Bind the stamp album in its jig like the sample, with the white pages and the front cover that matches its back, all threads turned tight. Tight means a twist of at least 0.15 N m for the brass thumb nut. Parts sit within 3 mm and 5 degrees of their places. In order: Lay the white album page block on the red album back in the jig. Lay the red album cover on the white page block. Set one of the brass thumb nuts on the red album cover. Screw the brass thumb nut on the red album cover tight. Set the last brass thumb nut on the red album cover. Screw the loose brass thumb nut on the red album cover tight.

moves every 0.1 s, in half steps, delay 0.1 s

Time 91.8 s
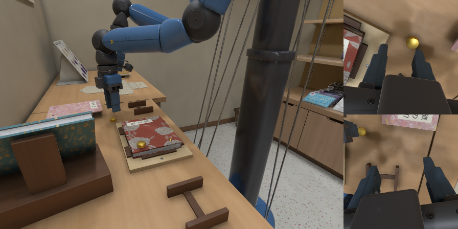C523 R442534449476596487434494575066e531498476 L448565413501600500431501572039e520491384

R493496515 L493500513502484502500
R499498504
hold
L500500500500500500500
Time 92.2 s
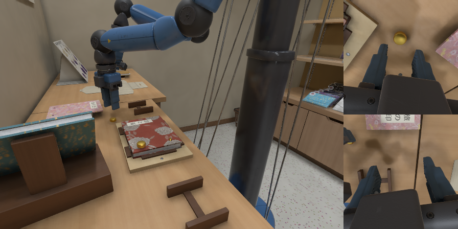C523 R439533453471595489441492580066e532498476 L446565417500600500421500561039e517490386

L500500500
L498502500
L498518498
L499536496
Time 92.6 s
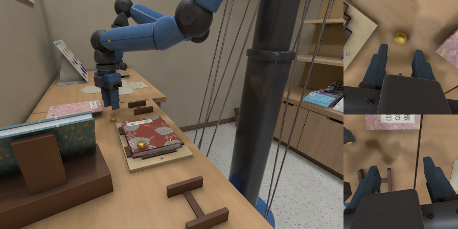C523 R439533453471595489441491580066e532498476 L446565417500600500421500561039e517490386

L501546494
L501546496
L500538498
L500526500500500500500
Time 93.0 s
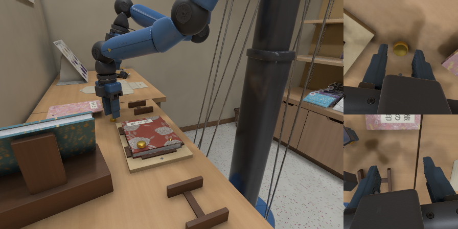C523 R439533453471595489441491580066e532498476 L445575416500600500421500561039e514488387

R500500500 L500514500
L500504500
hold
L502500500500500500471
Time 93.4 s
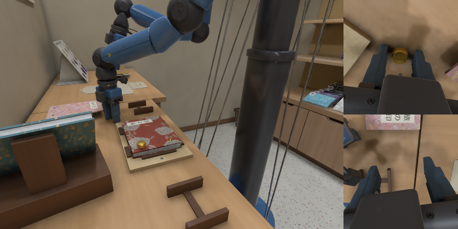C523 R439533453471595489441491580066e531498476 L445578416500600500421500561039e512487388

hold
L500500500
hold
hold
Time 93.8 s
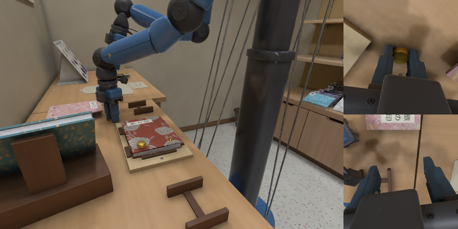C523 R439533453471595489441491580066e531498476 L445579416500600500421500561024e512487388

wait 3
L500478500
L503456496500498500500
L517442485500492500500
L537440469500484500500
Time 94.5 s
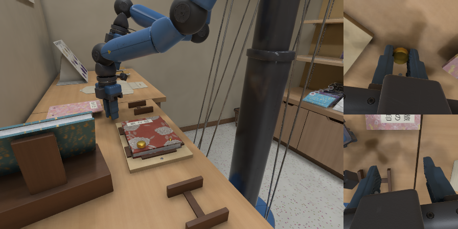C523 R439533453471595489441491580066e531498476 L445574416500600500420500560024e515489386

L564458448500474500500
L586480430500464498500
L594490421500458498500
L594492419498458500500
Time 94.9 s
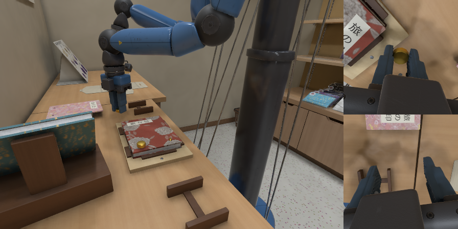C523 R439533453471595489441492580066e531498476 L458565405500600500410500544024e533496378

L594492419498458500500
L596492422498458500500
L596492422498460500500
L594492421498460498500
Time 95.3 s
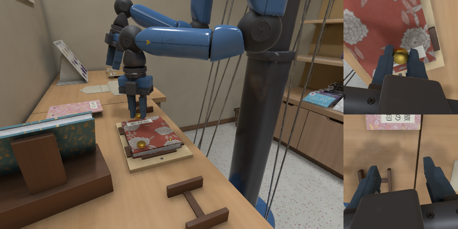C523 R439533453471595489441491580066e531498476 L479562388500600500401500514024e556498370

L584492428500462498500
L574492438500466500500
L554494454498476500500
L535498470498486500500
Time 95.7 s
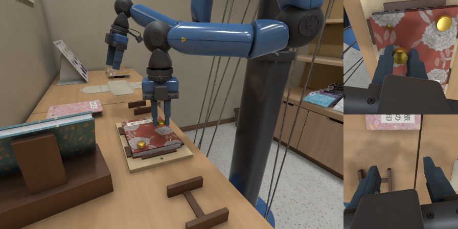C523 R440533453471595489441491580066e531498476 L497560372500600501401500485024e577495370

L517500487498492500500
L505500497
hold
hold
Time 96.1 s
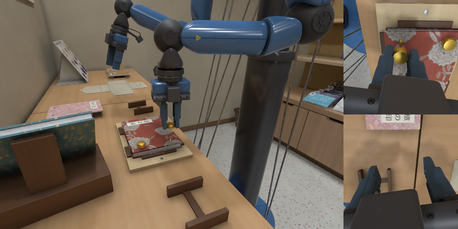C523 R439533453471595489441491580066e531498476 L502560368500600500402500478024e582493372

L500514500
L500528500
L500532500
L500530500502502500500
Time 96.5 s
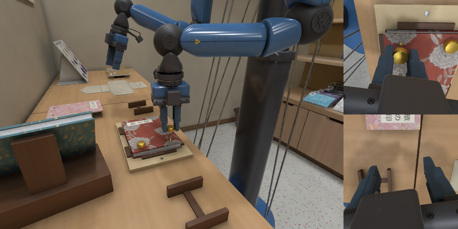C523 R439533453471595489441491580066e531498476 L502563368501600500402501478024e581494372

L500522500
L500514500
L500510500
L500508500
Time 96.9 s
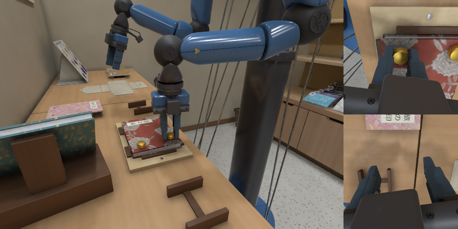C523 R439533453471595489441491580066e531498476 L502569368500600501402501479024e580494372

hold
hold
L500500500500536500500
L500500500500572502500
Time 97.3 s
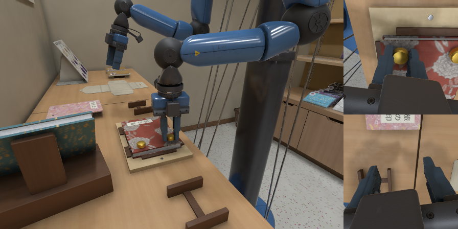C523 R439533453471595489441491580066e531498476 L502570368500600501402501479024e580494372

L500500500500592502500
L500500500500602500500
L500500500500606500500
L500500500500608500500
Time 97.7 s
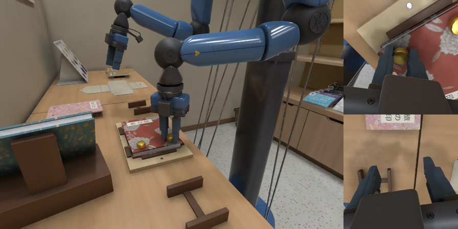C523 R439533453471595489441491580066e531498476 L502570368500600500410500543024e580494372

L500500500500608500500
L500500500500608500500
L500500500500608500500
L500500500502608500500
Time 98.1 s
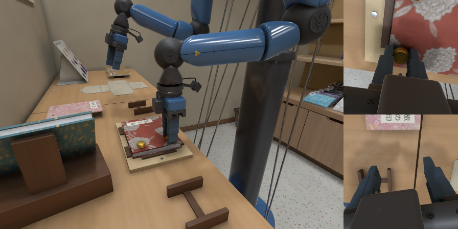C523 R439533453471595489441491580066e531498476 L502570368500600500470500595024e580494372

L500500500502608500500
L500500500500608500500
L500500500500608500500
L500500500500608500500
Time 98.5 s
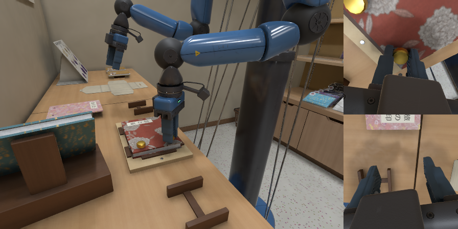C523 R439533453471595489441491580066e531498476 L502570368500600500549500587024e580494372

L500500500500606500500
L500500500502608500500
L500500500500608500500
L500500500500608500500
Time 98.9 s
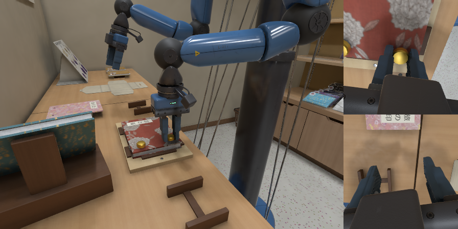C523 R439533453471595489441491580066e531498476 L502570368500600500597500523024e580494372

L500500500500608500500
L500500500500608500500
L500500500500608500500
L500500500502604500500
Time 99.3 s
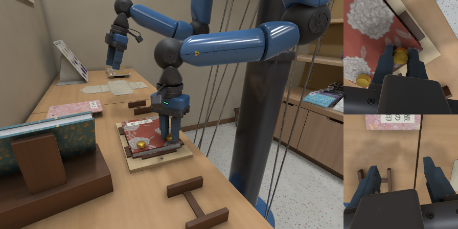C523 R439533453471595489441491580066e531498476 L502570368500600500583500445024e580494372

L500500500502586500500
L500500500500566500511
L500500500500536502500
L500500500500504500500
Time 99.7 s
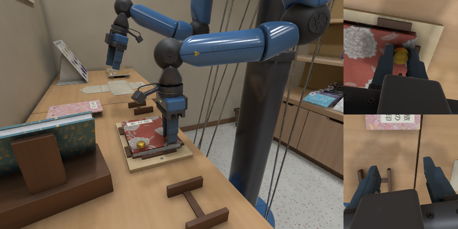C523 R439533453471595489441491580066e531498476 L502570368501600500532500405024e580494372

L500500500500462500500
L500500500500424500500
L500500500500400500500
L500500500500388500500
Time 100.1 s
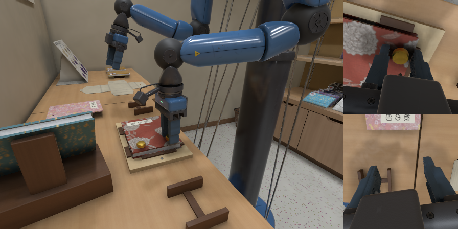C523 R439533453471595489441491580066e531498476 L502570368500600500554500416035e580494372

L500498500500384500500
L502498500500384500500
L502500500500384500500
L500500500500384500500
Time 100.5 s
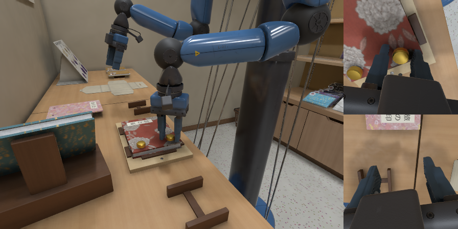C523 R439533453471595489441491580066e531498476 L502570368500600500599500487035e580494372

L500500500500384500500
L500500500500384500500
L500500502500384498500
L500500500500384498500
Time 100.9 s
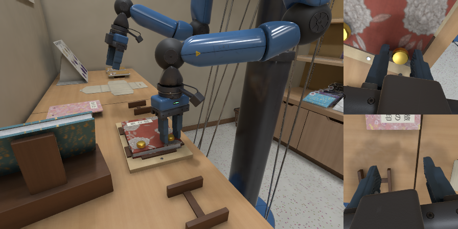C523 R439533453471595489441491580066e531498476 L502570368500600500573500568035e580494372

L500498500500384500500
L500498500500384500500
L500500500500384500500
L500500500500384500500
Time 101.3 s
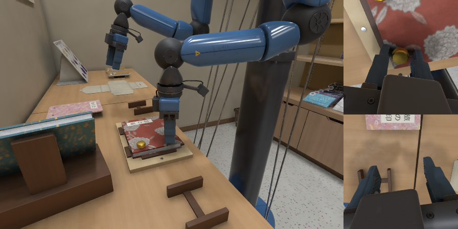C523 R439533453471595489441491580066e531498476 L502570368500600500494500600035e580494372

L500500500500384500500
L500500500500384500500
L500500500500384498500
L500500500500384498500
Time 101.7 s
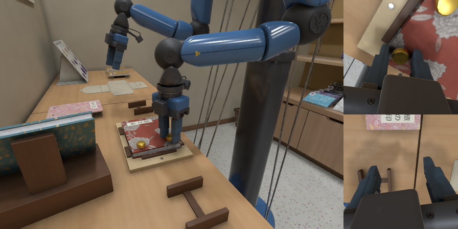C523 R439533453471595489441491580066e531498476 L502570368500600500419500558035e580494372

L500500500500384500500
L500500500500384500500
L500498500500384500500
L500498500498382500500
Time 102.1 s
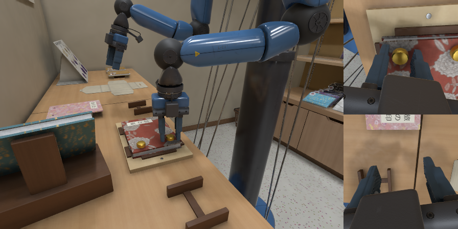C523 R439533453471595489441491580066e531498476 L502570368500600501403500474035e580494372

L502500500498384500500
L500500500500390500482
L500500500500416500500
L500500500500446500500
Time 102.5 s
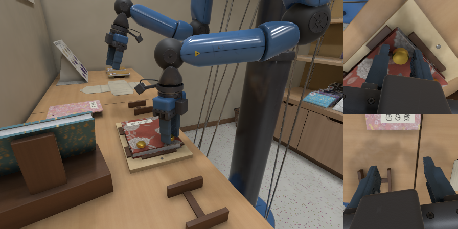C523 R439533453471595489441491580066e531498476 L502570368500600500458500409035e580494372

L500500500500474500500
hold
hold
L500500500500500500492
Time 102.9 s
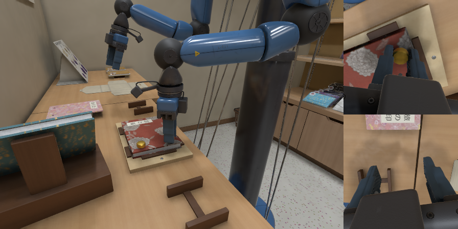C523 R439533453471595489441491580066e531498476 L502570368500600500482500402024e580494372

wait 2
L500500500500538500500
L500500500500578500500
L500500500500600500500
L500500500500610500500
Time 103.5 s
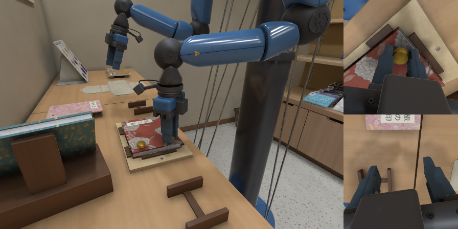C523 R439533453471595489441491580066e531498476 L502570368500600500446500416024e580494372

L500500500500612500500
L500500500502614500500
L500500500502614500500
L500500500500614500500
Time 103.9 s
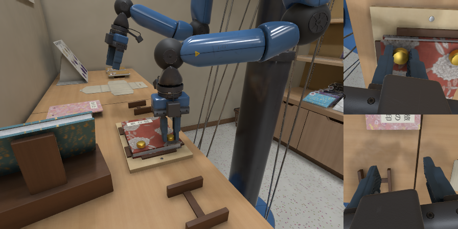C523 R439533453471595489441491580066e531498476 L502570368500600500401500486024e580494372

L500500500500614500500
L500500500500614500500
L500500500500614500500
L500500500500616500500
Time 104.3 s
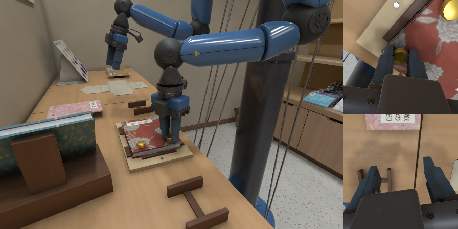C523 R439533453471595489441491580066e531498476 L502570368500600500425500567024e580494372

L500500500500616500500
L500500500502614500500
L500500500502614500500
L500500500500616500500
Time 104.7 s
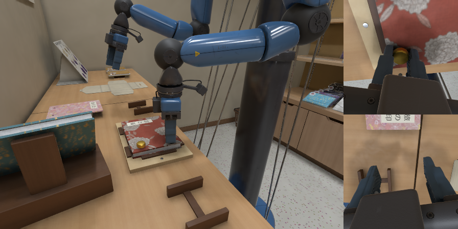C523 R439533453471595489441491580066e531498476 L502570368500600500503500600024e580494372

L500500500500616500500
L500500502500614500500
L500500502500614500500
L500500500502616500500
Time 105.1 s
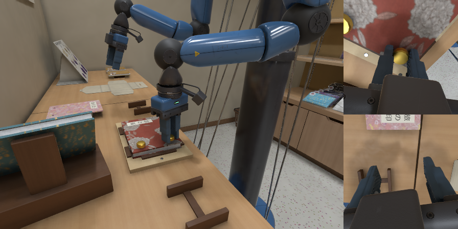C523 R439533453471595489441491580066e531498476 L502570368500600500579500561024e580494372

L500500500502614500500
L500500500500614500500
L500500500500616500500
L500500500500616500500
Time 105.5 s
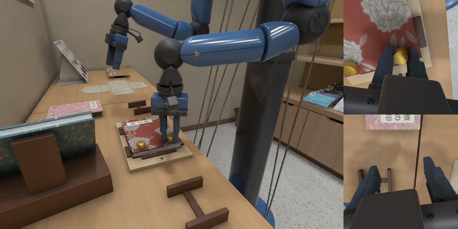C523 R439533453471595489441491580066e531498476 L502570368500600500598500479024e580494372

L500500500500614500500
L500500500500610500500
L500500500502594500500
L500500500502570500511
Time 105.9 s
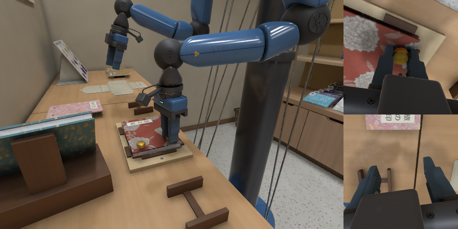C523 R439533453471595489441491580066e531498476 L502570368500600500549500413024e580494372

L500500500500536500500
L500498500500504500500
L500498500500462500500
L500500500500424500500
